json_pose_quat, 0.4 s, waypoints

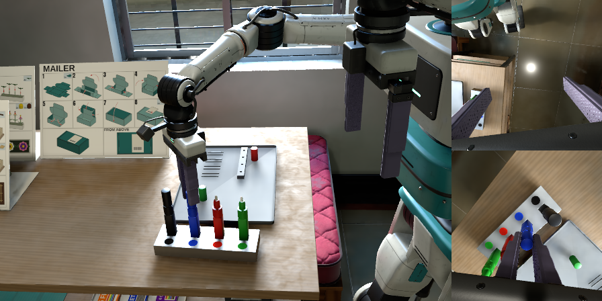R 575 -120 925, -1 0 -100, 33 -95 -1, 20. L 309 208 1200, 0 0 -100, 0 100 0, 128. Base. Camera 599 831 1591, -10 -86 -51, -99 16 -7
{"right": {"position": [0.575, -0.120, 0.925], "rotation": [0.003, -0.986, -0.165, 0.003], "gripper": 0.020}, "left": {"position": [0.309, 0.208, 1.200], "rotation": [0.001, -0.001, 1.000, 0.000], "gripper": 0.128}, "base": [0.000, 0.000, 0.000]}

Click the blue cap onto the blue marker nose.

{"right": {"rotation": [0.000, -0.986, -0.164, -0.001], "gripper": 0.033}, "left": {"position": [0.310, 0.207, 1.201], "rotation": [0.000, -0.001, 1.000, 0.000]}, "base": [-0.001, 0.000, 0.000]}
